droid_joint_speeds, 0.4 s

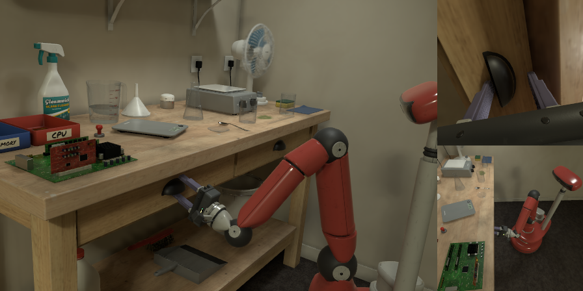R joints 13 6 20 134 47 -85 58, 534 -113 51, 66 -67 34, -24 24 94, 54. Torso joints 128. Camera 651 1012 488, -19 -95 -26, -98 18 7

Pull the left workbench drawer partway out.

[0.00, 0.00, 0.00, 0.00, 0.00, 0.00, 0.00, 0.89, 0.000]
